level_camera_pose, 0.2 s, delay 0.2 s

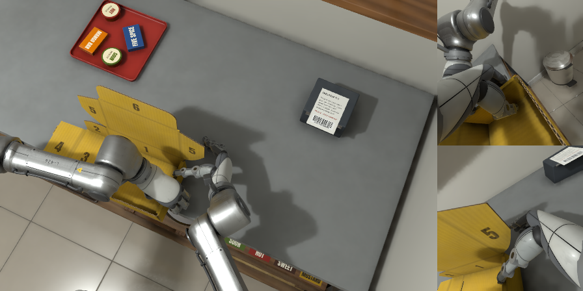R -75 1181 435, -76 47 45, 61 29 74, 104, tips 9 -12 132, 25 112 135, 6 113 135, -11 113 131. L -140 1227 326, 2 100 4, -89 0 45, 22, tips 15 -31 134, 25 -70 135, 6 -69 135, -11 -70 131. Base. Camera 1253, -1 93 37, 100 1 0
R481795359424547545561529574104t500500500i500500500m500500500r500500500 L465807331502600504411500545022t500500500i500500500m500500500r500500500 B500500500

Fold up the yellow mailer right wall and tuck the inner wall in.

R481798359425548546562525575093t501510503i500502500 L464790332502600504410500544022
